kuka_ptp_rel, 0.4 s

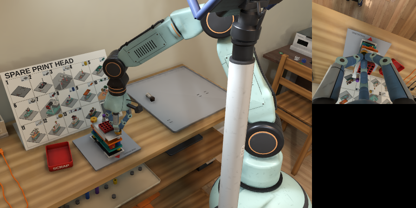R joints -36 16 106 -7 51 -38, 363 268 129, 0 0 -100, 21 98 0, 4, tips 0 -10 147, 9 5 147, -8 5 147. Torso joints 251. Base. Camera -354 725 826, 61 -54 -57, -63 -77 6

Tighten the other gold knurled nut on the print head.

PTP_REL {A1 -0.17, A2 0.15, A3 -0.08, A4 -0.44, A5 0.12, A6 -47.24}
GRIP(3.9)
